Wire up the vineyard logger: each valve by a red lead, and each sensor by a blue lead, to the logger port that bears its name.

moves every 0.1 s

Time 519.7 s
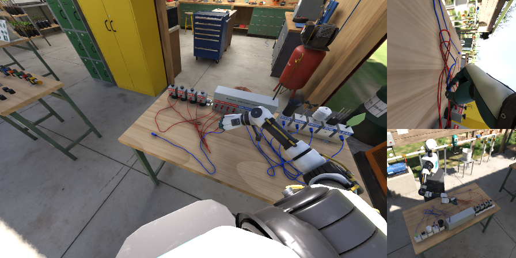C549 R544639384475569568406500466002t515535625i516559626m507545563r490542557l478541551e601597286 E478548

R542498526501529500500t501512496i502488496
R540499526501530500500t501514495i502486495
R537499526501529500500t501516495i502485494
R535500526501528500500t501517494i502483493l500500499
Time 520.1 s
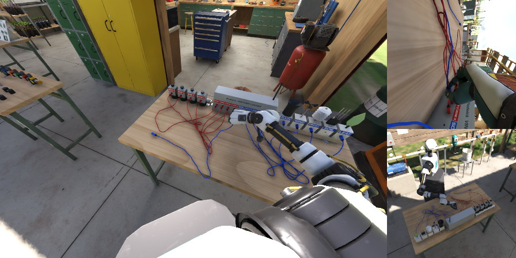C549 R560639395502569573400499504001t515535624i516558626m507545563r490543556l478541551e604594284 E478548

R531500526501526499500
R527501527501523499500t502517494
R520502525500515499500
R515502522500508500500
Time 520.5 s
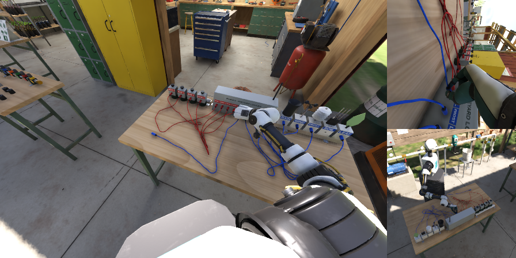C549 R571640405521568570404500529001t515535624i516558625m507545563r490543556l478541551e597601286 E478548

R507501513
Rt502511496i502488496m500500499
Rt501507498i501492498
Rt501508498m500500501l501500501
